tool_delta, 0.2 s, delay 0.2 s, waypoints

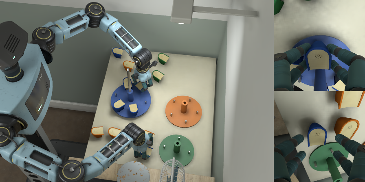R -16 1456 637, 19 97 14, 27 -19 94, 56, tips 18 -36 131, 19 36 131, -19 36 131, -19 -36 131. L -27 1458 983, -3 100 -1, 62 1 -78, 26, tips 18 20 130, 19 -23 131, -19 -27 131, -19 26 131. Base. Camera 1537, -3 84 54, 100 4 0

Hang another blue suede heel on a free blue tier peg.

R501501500500500499501t500499500i500500500m500500500r500500500 L501500521500501499485t500483495i500532485m500536484r500466485 B500500500
